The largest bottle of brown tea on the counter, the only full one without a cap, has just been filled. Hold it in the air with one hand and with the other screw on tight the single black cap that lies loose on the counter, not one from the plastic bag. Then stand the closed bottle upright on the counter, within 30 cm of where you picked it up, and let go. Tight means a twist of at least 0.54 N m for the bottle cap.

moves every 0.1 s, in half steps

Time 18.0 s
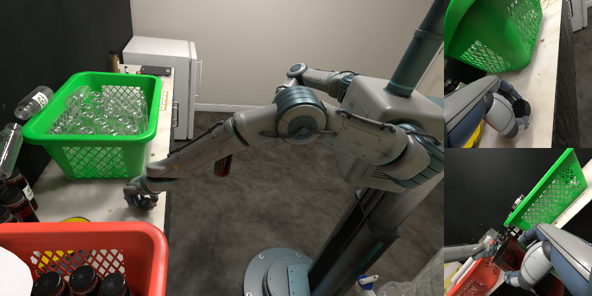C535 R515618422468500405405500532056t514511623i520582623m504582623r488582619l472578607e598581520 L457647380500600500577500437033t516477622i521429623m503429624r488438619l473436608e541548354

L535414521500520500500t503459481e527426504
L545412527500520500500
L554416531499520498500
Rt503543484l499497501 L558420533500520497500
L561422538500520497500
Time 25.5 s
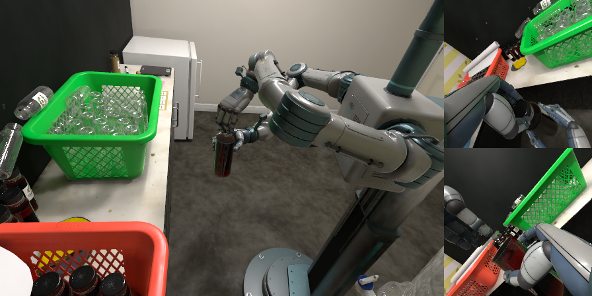C535 R515618422468500405405501532056t515512623i521582623m503582624r487582620l471577607e598580520 L515598422500600500576500565033t517478622i521430623m505430623r488438619l473436608e541549352

hold
hold
Rl500499500 L500502500
hold
Lt501468488i499517496m500516494
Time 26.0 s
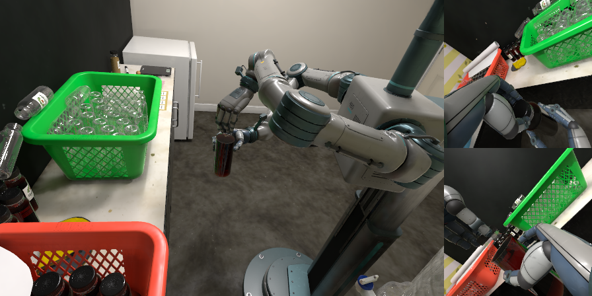C535 R515618422468500405405501532056t516512623i521583623m504582624r487582620l472577607e598580520 L515598422501600500577500564033t516478622i521430623m505430623r488438619l473436608e541549352

Lt500488497i500506499m500506498
Lt500501500i500499500m500499500r500499500l500499500
Lt500503500i500497500m501497500r500496500l500496500
Lt500504500i500495500m501494500r500494500l500494500
Lt500507499i500489500m500489500r500484500l500487499
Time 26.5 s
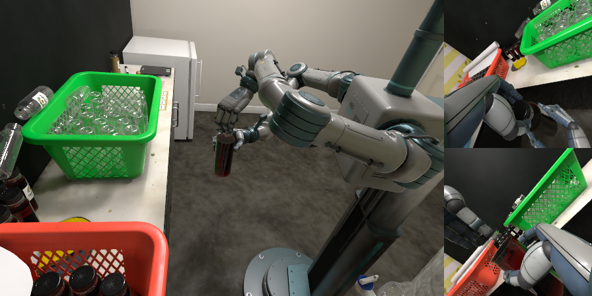C535 R515618422468500405405500532056t516512623i521582623m504582624r487582620l472578607e598580520 L515598422500600500576500564043t516483622i522426623m505426623r487433619l473431608e541549352

Lt499506499i499494500m499493499r500486500
Rt501542483l501498500 Lt499501500m499497500
L503500500500494500500t499501500i499498500m499498500r500493500l500494499
L503502500501464502500i500498500r500496500
L503504500501430502500
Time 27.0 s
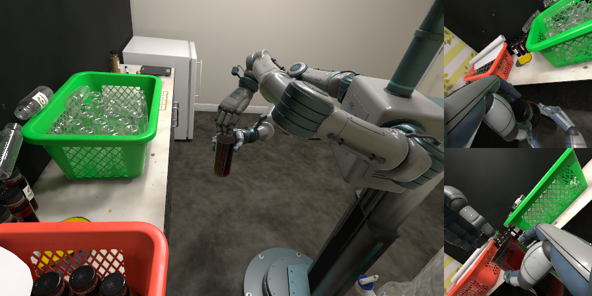C535 R515618422468500405405500532056t515512623i521582623m504582624r487582620l472578607e598580520 L515598422500600500568500573053t515487622i521419623m504419623r487418620l473419606e542545354

L502500499500410500500l500498500
L502498499500400500500
L502496499500396500500t500499500l500498500e537464578
L503496497500396500500
L504498499500398500500
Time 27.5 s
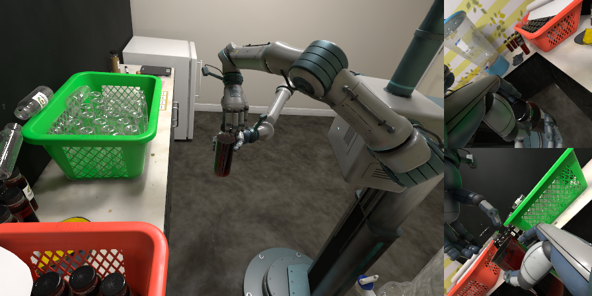C535 R515618422468500405405500532056t515512623i521582623m504582624r487582620l472578607e598580520 L515598421500600500472500596053t515487622i521418623m504418623r487418619l473416606e552532374

L503500500500396500500
L504500502502396499500
L503502500503398500500
L502502499502398499500
L504502499503398497500
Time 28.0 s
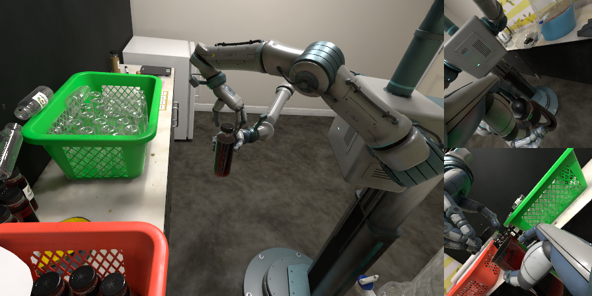C535 R515618422468500405405500532056t515512623i521582623m504582624r487582620l472578607e598580520 L516598422499600499404500529053t515486622i521418623m504418623r487418619l473416606e553533378

L506502501502398499500
L504500499502396499500
L503500500503396500500
L503500500503398500500
L504500502503398500500
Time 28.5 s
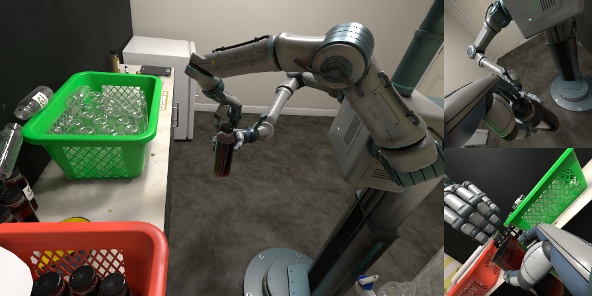C535 R515618422468500405405500532056t515512623i521582623m504582624r487582620l472578607e598580520 L516598422500600499424499435053t515486622i521418623m504418623r487418619l473416606e556521364

L504500502503396500500
L503500500503398500500e565438475
L503500500503398500500
L504502502501396502500
L506502501501398502500t500499500m500501500r500502500l500502501e584454524
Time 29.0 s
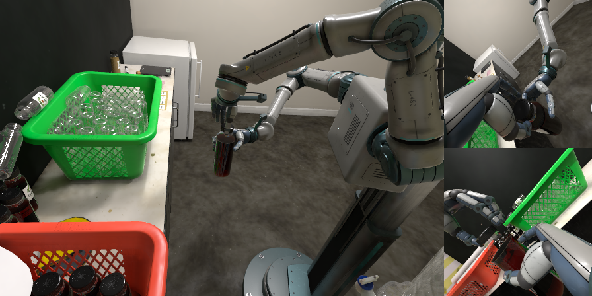C535 R515618422468500405405500532056t515512623i521582623m504582624r487582620l472578607e598580520 L515598423500600500513500401053t515486622i521418623m504418623r487418619l473416606e574506359

L506502501501406502500t500493499i500504500m500503499
L504502499500420500500t500498500i500502500m500502500r500502500
L504504499500454500500t501491499i500505500m500503499r500505500l500505501
L506506501498486501500t502482496i500509499m500505499r500505500
Lt502480496i500510499m500505499
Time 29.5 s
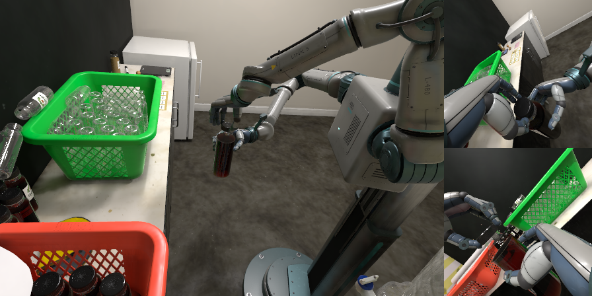C535 R515618423468500405405500532056t515512623i521583623m504582624r487582620l472577607e598580520 L515599422500600500558500419039t514478621i521425623m504423622r487423620l473422607e588501368

L504502499t501507501i500504500m500504501r500505500l500505501
Li500499500m500510501r500512500l500512501
Lm500510501r500512500l500512500
L504502502t501502500i500499500m500505500r500503500l500502500
Rt503542484i499472496r501492499l499498501 Lt501483497i500510499m500500499r500499500l500498500
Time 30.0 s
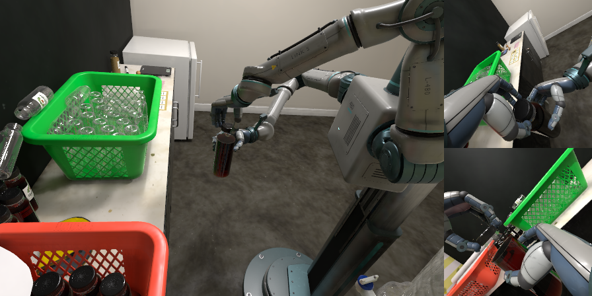C535 R515618422468500405405500532056t514512623i521582623m504582624r487582620l473577607e598580520 L515599422500600500558500418042t515485622i521424623m504433623r487434620l473432608e589501368

Lt503467490i499519497m500503497r500497500
Lt504458484i499524495m500508496
Lt504466487i499521495
Rt503542483l500497500 Lt505465486i499526493m501514495r500503500l500503500
Lt505464485i499528493m501515495
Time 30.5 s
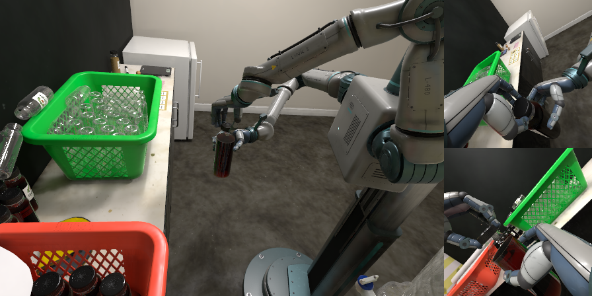C535 R515618423468500405405500532056t515512623i521583623m504582624r487582620l472576607e598580520 L515599422500600500558500418034t515478621i521427623m503431622r487432620l473431608e589501368

hold
Rl500499500 L501500502500504500500t505463484m501514495
L501500502500528500500
L501500502500554500500
L500502500500572500500e437522461
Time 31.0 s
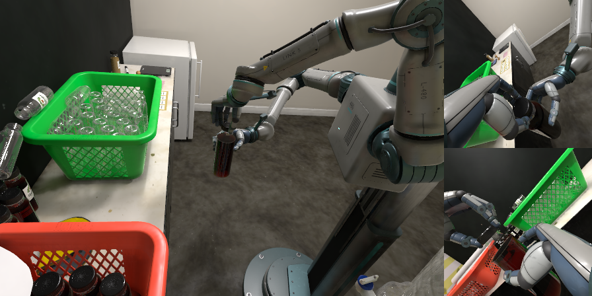C535 R516618423468500405405500532056t515512623i521583623m504582624r487582620l472577607e598580520 L516598423500600500539500408033t516478621i521428623m504432622r487435620l473433608e583502363

L500502500500580500500
L501502502500582500500
L501502502500582500500e436542490
L501502502499582498500
L501502502499582498500
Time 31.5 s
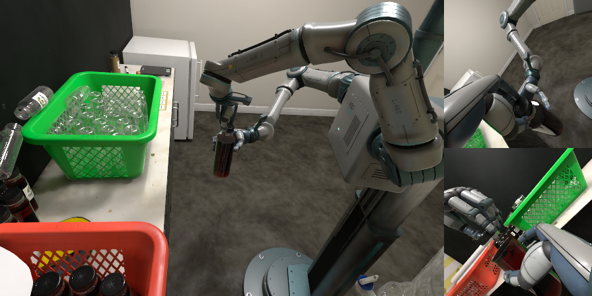C535 R515618422468500405405500532056t515512623i521582623m504582624r487582620l472577607e598580520 L515599423500600500456500410033t517478621i521427623m504432622r487435620l473433608e565512358

L501502502500582500500
L503502500500582500500t501463484m501512495e456550531
L504502502499584498500
L504502502497584500500
L504502502498582501500
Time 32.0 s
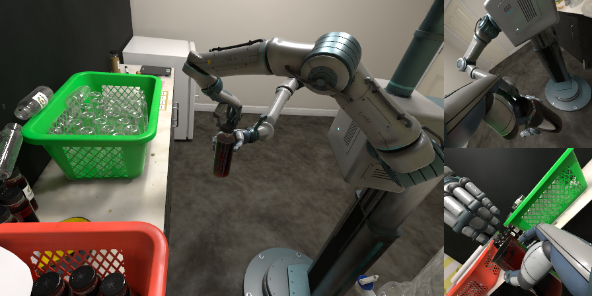C535 R515618422468500405405500532056t515512623i521583623m504583624r487582620l472577607e598580520 L516599423500600500405501469033t517478621i521427623m504432622r487435620l473433608e553526366

L504502502498582501500
L503502500498582501500
L503502500498582501500
L503502500498584501500e511512548
L501500502498584504500
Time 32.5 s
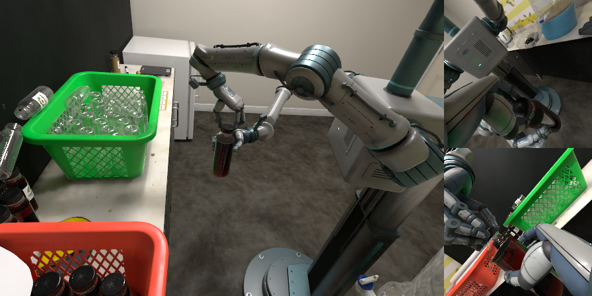C535 R515618423468500405405500532056t514512623i521583623m504583624r487583620l472578607e598580520 L516599423501600500411501545033t517478621i521427623m504432622r487435620l473433608e552535378

L503500503498582504500t500463484m501512496
L503500500500584503500
L503500500500584503500
L501500502501582502500
L501500502501584502500e487496462
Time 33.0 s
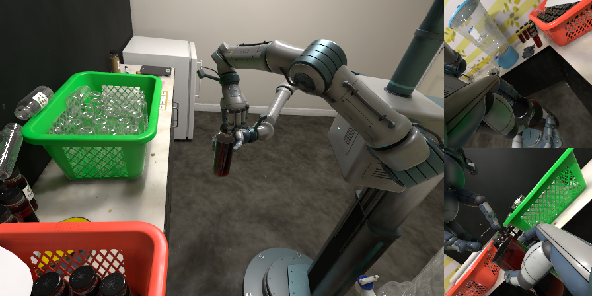C535 R515618423468500405405500532056t515512623i521583623m504583624r487582620l472578607e598580520 L516599422501600499469501595033t517477622i520427623m504432623r487435620l473433608e554532379

L503502500501584502500
L501502502503584503500
L501500502503580503500t494464483i501528492m501510496
L503500503503562500500
L503502503503540500500t486464483i502529491m501506497
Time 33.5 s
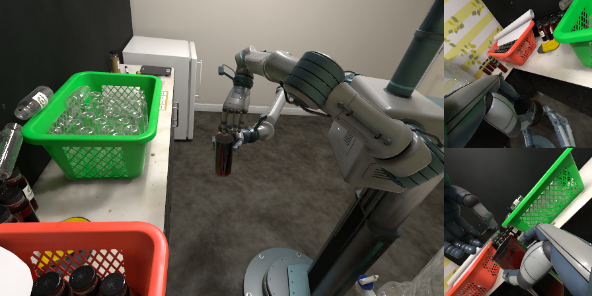C535 R515618423466501406406501534055t518512623i520583623m504582623r487581619l472577607e598580520 L516599422501600499534501594029t528476621i519427623m503437621r487435620l473433608e548535366

R500500500500500500500 L500500500500500500500
Lt483465483m501505498
R503498500
hold
hold
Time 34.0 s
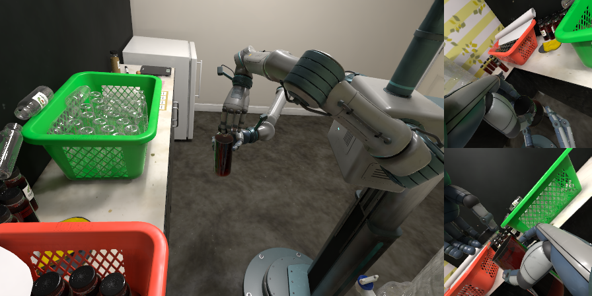C535 R515619423464501407407501536056t517512623i521583623m504582623r488581619l472577607e598580520 L516599422501600499529501596030t525476621i520427623m504436621r487435620l473433608e548535367

L503498500500500500500
Rt499542483i500471496 L501498502500480500500
L503498503501458502500
L503498503501446502500t486464483i500528492
L501498502501446502500
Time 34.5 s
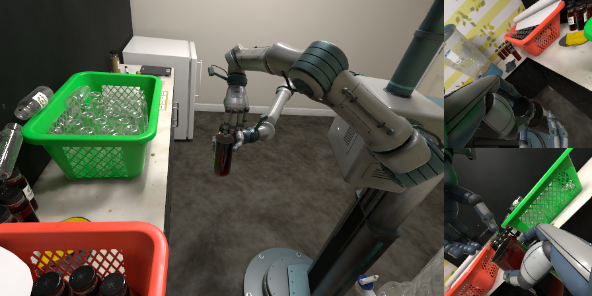C535 R515619423465501406406501535056t516512623i521582623m504582623r488582619l472577607e598580520 L516599422501600499499501600032t516477621i522428623m504433622r487435620l473433608e552532373

L501496502501446502500t492464484i498527493m502511497
L501496502500448500500
L501496502502468499500t500466485i497525493m501514495
Lt505466486
Lt508466486
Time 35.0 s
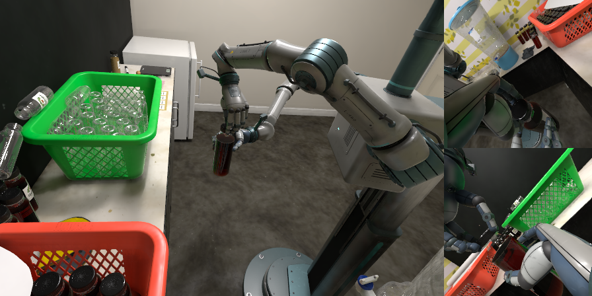C535 R515618424466501406406500534055t514512623i522582623m504582623r488582620l472578607e599580521 L516599422501600498463502593031t504476620i523430623m505431623r487435620l473433608e555532380

Lt509465486
Rt501536490i499479498m500485497r500494500 Lt510465485
Rt500512498i500493500m500495499r500498500l500499500 Lt511464485
Rt500499500i500501500m500501500r500501500l500501500
Rt500497499i500503500m500503500r500503500l501501500 Lt512464485
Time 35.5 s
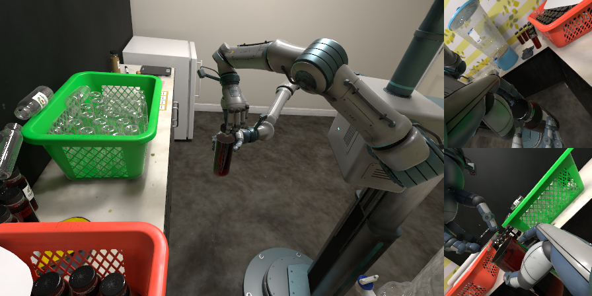C535 R515618423466501406406500534059t514509623i521584623m504584623r488583620l472579607e599580521 L516599422501600498464502593032t506477621i524430623m505431623r487435620l473433608e555532380

Rt500496499i500505500m500505500r500505500l501503499
Rt501487498i500513498m500513499r500513500l498517494 Lt513464484i497524493
Rt501491499i500510498m500509499r500509500l499517494 Lt511469488i497522494m500511496
Rt501497500i500503500m500503500r500503500l500509497
Rt500504500i500497500l501498501 Lt508468487
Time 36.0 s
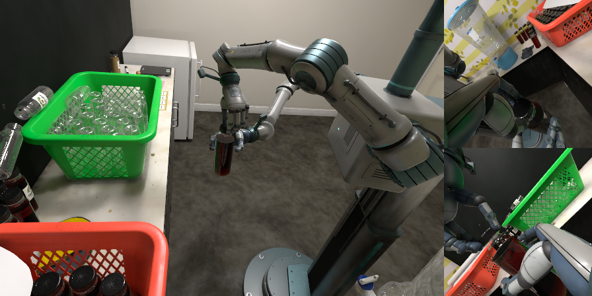C535 R515618423466501406406501534078t515500622i521594622m504593623r488593620l472594602e598580520 L516599423501600499464501593033t514478622i522429623m505433622r487435620l473433608e555532380

Ri500496501m500497500l500496502 Lt505471489i498521495m500508498
R501500502t500495500i500505499m500506500r500507500l499504498 Lt504473491i498519495m500506498
R507500515t500487500i500512497m500513500r500514500l499509496 Li498520495
R512500531l500509495
R520498550
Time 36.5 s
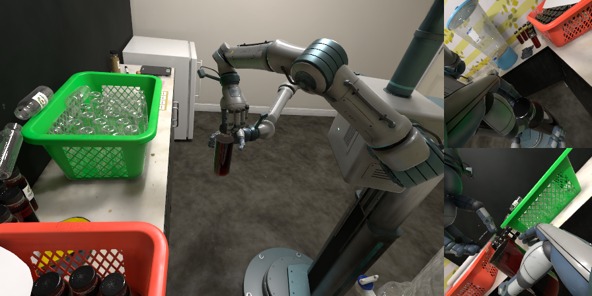C535 R517618428466501406406501534093t515491622i521602619m504604623r488605620l472600599e601579522 L516599422501600499464501593033t516478622i521428623m504433623r487435620l473433608e555532380

R526498564l500502499 L502496499500498500500
R525500569 L502498496500488500500
R526498567 L502498490500476500500
R520500553 L503498482500462500500
R515500537 L503498475500450500500
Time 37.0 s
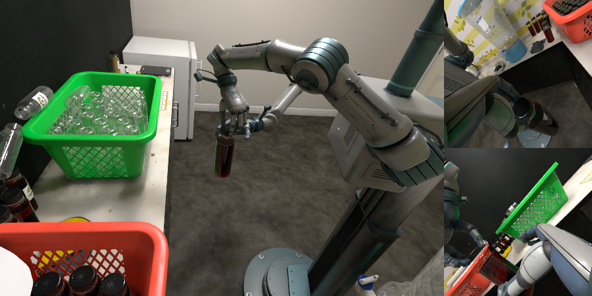C535 R523618445466501406406501534093t515490622i521603619m504605623r488606619l472601599e618575527 L517600420501600499444501583033t516478622i521428623m504433622r487435620l473433608e555531379

R508500519 L499500470500444500500t502471490i499521495
L495500468500438500500
L491498466500436500500t503468487i499524494m500508497
L488498466500436500500t504464485i499526493m500509497
L484498464500438500500t504462483i499527492m500510497
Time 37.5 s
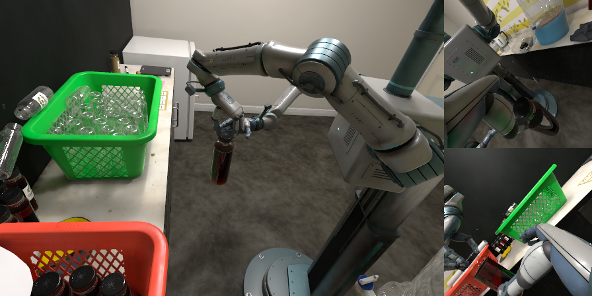C535 R523618447466501406406501534093t515490622i521603619m504605623r488606619l472601599e620575527 L515600412501600499409501542032t516478622i522428623m504433622r487435620l473433608e552530371

L478496464502438499500t505459482i499532491m501514496r500504500l500504500
L475494463503436500500i498532491
L471496461501436502500
L466494461500436500500
L459494459500436500500
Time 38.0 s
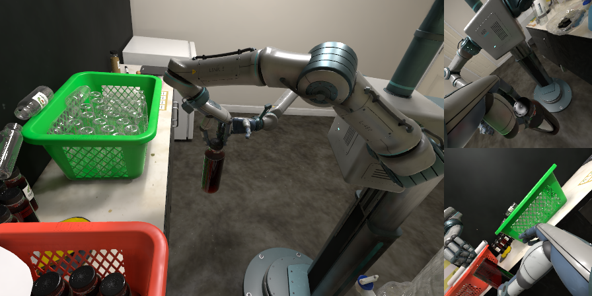C535 R523618447466501406406501534093t515490622i521603619m504605623r488606619l472601599e620575527 L506600400501600501403502476032t518478622i519428623m504434623r487439620l473437608e550529358

L456494458500438500500
L452492457501436502500
L446492456501436502500t501459481
L443492456500438500500
L438494455500438500500
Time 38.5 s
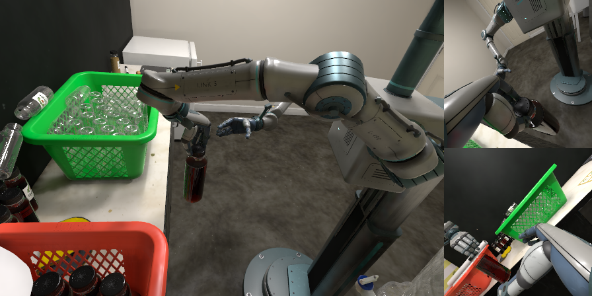C535 R523618447466501406406501534093t515490622i521603619m504605623r488606619l472601599e620575527 L491599388501600501435502424032t518478622i519428623m504434623r487439620l473437608e549531347

L431494453501436502500t500460482m501511496
L427494451501436502500
L423494452501436502500
L418496453500436503500t501461483i501531491
L413498453498436501500
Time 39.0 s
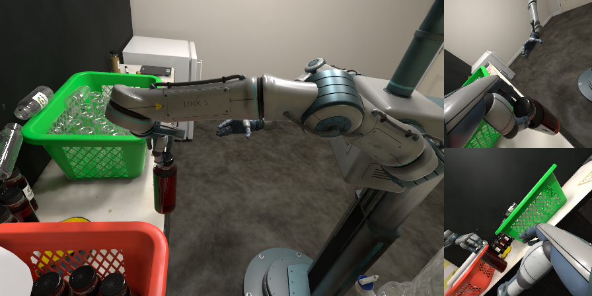C535 R523618447466501406406501534093t515490622i521603619m504605623r488606619l472601599e620575527 L469599375500600502491502400032t516477622i521428624m503434624r487439620l473437608e547536341

L410500452498436501500t501462483i501530491
L409506455500438503500
L419512463500444503500t504463484i498529492m501513495
L433518472500452503500
L456522484500464503500t509461483m500515495
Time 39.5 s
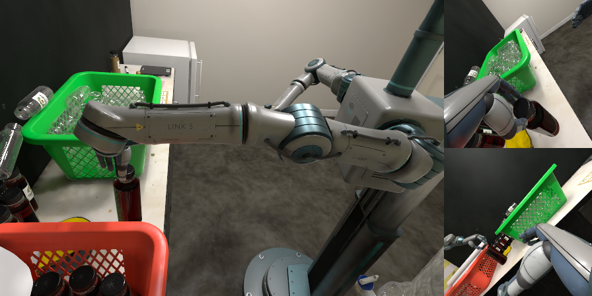C535 R523618447466501406406501534093t515490622i521603619m504605623r488606619l472601599e620575527 L448603364500600502542502409031t511477622i525429624m504432624r487439620l473437608e541552343

L475520492498474501500
L492510496498486501500t509462483
Lt509463484m501514495
L501494502
Lt507464485m501513495
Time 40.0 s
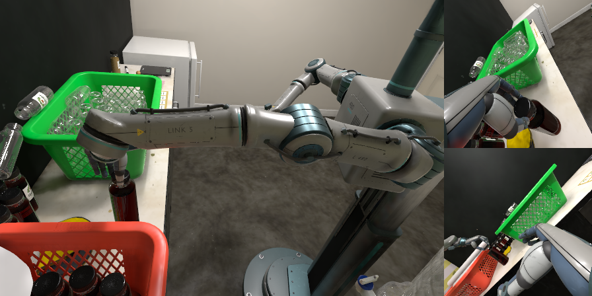C535 R523618447466501406406501534093t515490622i521603619m504605623r488606619l472601599e620575527 L446606363499600502550502414032t515478622i525429624m504433624r487439620l473437608e541552343

hold
Li495528492m500512495
L503494503t506464485
L503492503
Lt504463484m501511496
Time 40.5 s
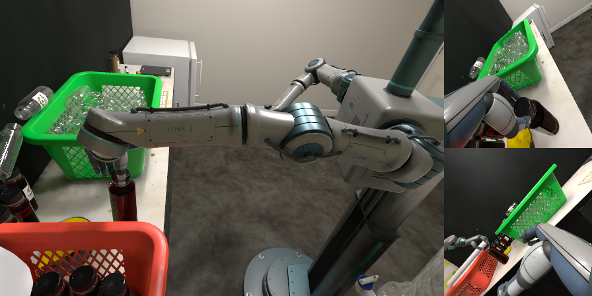C535 R523618447466501406406501534093t515490622i521603619m504605623r488606619l472601599e620575527 L446606363499600501550502413031t519478622i519428623m503435623r487439620l473437608e541552343

hold
Lt501462483i501529491
hold
L503496500
L503500500t502460482i497530491
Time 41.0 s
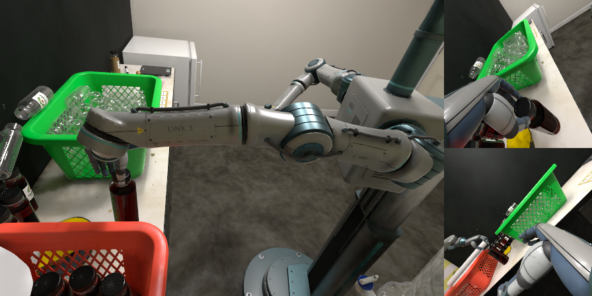C535 R523618447466501406406501534093t515490622i521603619m504605623r488606619l472601599e620575527 L446606363499600501550502413031t517478622i523429623m504434623r487439620l473437608e541552343

L503504500t503459481i497531490m501511495
L500504500m501512495
L500504500
L501504502
L503506500
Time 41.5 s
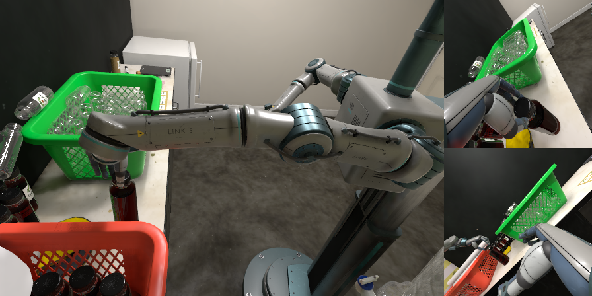C535 R523618447466501406406501534093t515490622i521603619m504605623r488606619l472601599e620575527 L446607363499600502550502413031t513478622i526429623m504433623r487439620l473437608e541552343

L502510499
L502512499t508459481i494531490
L500500500500500500500
hold
Lt510459481i492531490m500514495
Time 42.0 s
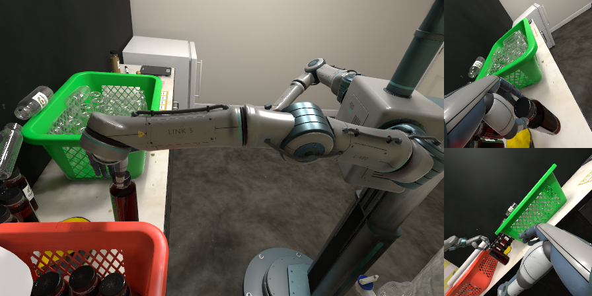C535 R523618447466501406406501534093t515490622i521603619m504605623r488606619l472601599e620575527 L446607363498600502550502414031t513477622i528430623m505433623r487439620l473437608e541552343

hold
hold
hold
Lt504468488i496525493m501509497
Lt500488497i498509499m500503499
